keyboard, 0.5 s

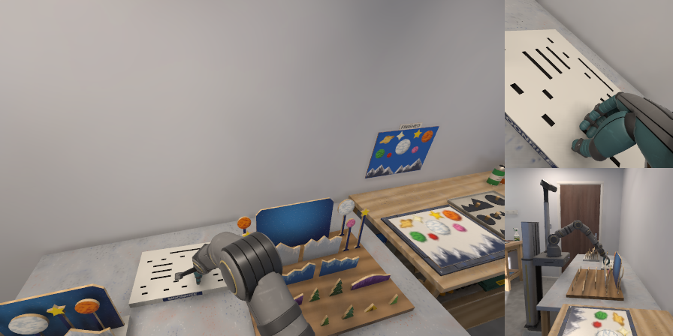R -192 752 504, -11 98 -15, -27 12 96, 13, tips 13 24 105, 17 51 104, 2 49 104. Base. Head -15 31. Camera 787, 0 51 86, 100 0 0

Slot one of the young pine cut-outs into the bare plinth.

> d6 f1 s3 z2 index 0 3 1 middle 0 5 3
